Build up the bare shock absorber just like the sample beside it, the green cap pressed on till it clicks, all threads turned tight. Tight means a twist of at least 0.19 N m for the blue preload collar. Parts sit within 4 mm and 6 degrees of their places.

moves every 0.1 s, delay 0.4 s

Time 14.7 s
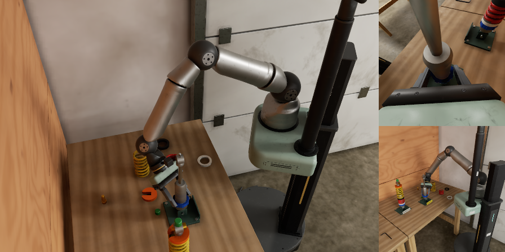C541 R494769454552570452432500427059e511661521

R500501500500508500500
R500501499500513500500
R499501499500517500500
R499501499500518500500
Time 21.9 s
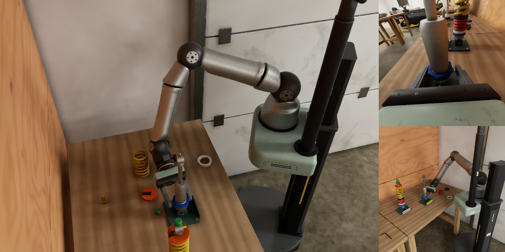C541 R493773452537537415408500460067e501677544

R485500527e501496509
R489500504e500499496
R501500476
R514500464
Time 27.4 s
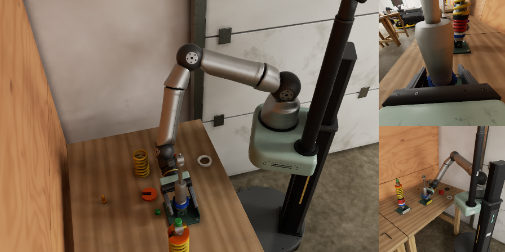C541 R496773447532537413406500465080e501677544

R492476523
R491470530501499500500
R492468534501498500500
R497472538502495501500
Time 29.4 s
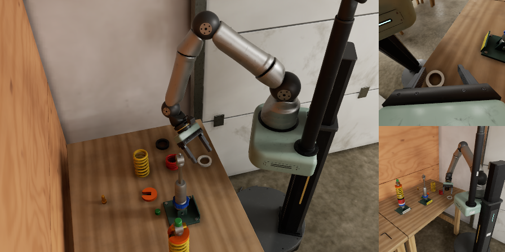C541 R515776514555567450433500425080e515653558

Re500500501
hold
hold
R500502500
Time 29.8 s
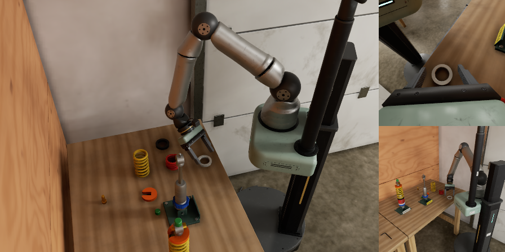C541 R518781518555571455437500423080e514656563

R500504500
R500507500
R500508500
R500508500
R500508501e497508506
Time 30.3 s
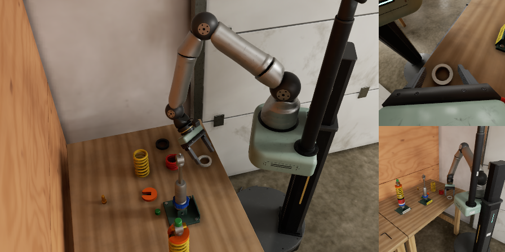C541 R518782518555571455437500423080e514656563

R500506501e498507509
R499503500500500500460e499505508
R500501500500500500460
R500499500500500500460
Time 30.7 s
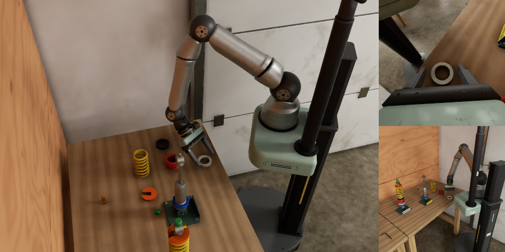C541 R518785518555571455437500422080e512659563

R500499500500500500490
R500500499500500500490
R500500500500500500490
hold
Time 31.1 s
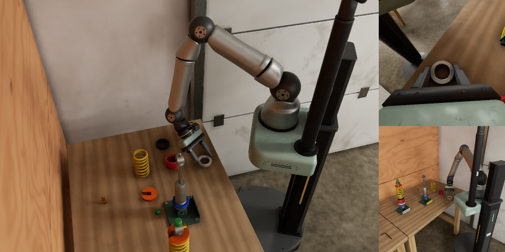C541 R518787519555571455437500422057e512661566

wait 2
R499495497500501500500
R498489494
R497479490500502500500
R495470486500503500500
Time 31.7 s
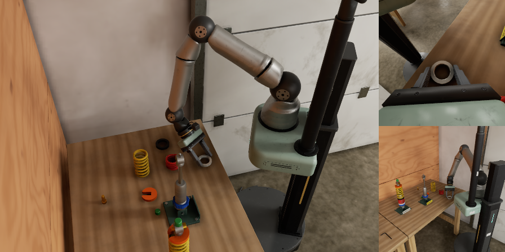C541 R518786519555571456437500422057e512661566

R493461482500503500500
R492456478499504500500e521469487
R492454477499504500500
R492454476500504500500
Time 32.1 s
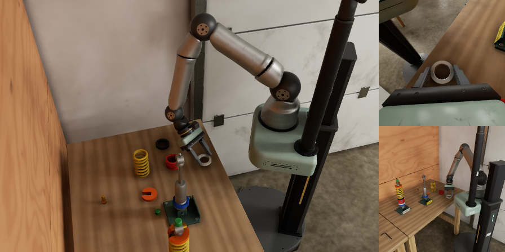C541 R517781516554571455435500424057e514657565

R491454475500504499500
R490455475499504499500
R490456475499504500500
R491455474500503500500
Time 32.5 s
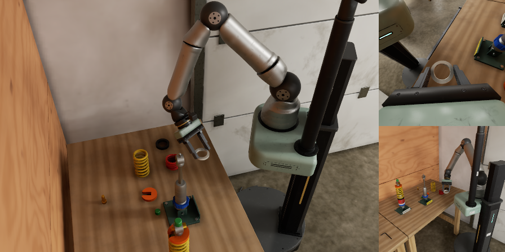C541 R514763507551571451431500427057e523644560

R491456473500503500500
R490456473499504500500
R490455474499504500500
R490456473500504499500
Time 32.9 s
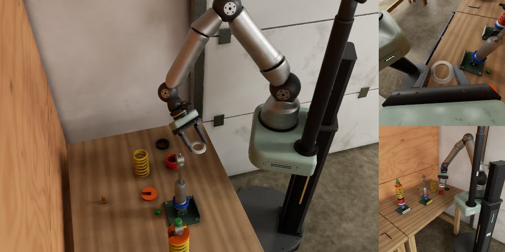C541 R509743496548571448427500432057e534633555

R490460472500504499500
R489465471499503500500
R488472469499503500500
R488480468500504500500
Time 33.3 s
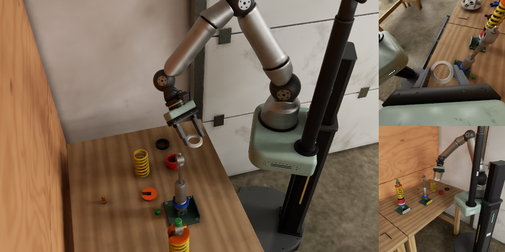C541 R505723485545571446423499436057e542627550

R488488468500504500500
R489494470e490506486
R490500474500502500500e489507487
R493502479
